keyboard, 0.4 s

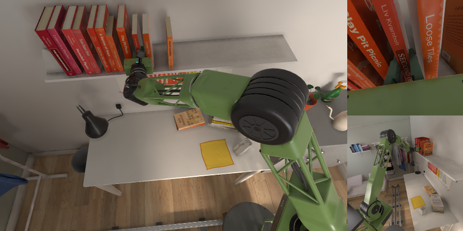R -161 575 678, -9 0 100, 100 0 9, 19. Base. Camera 2093, -1 87 50, 100 2 0

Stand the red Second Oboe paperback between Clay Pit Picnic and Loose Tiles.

> z15
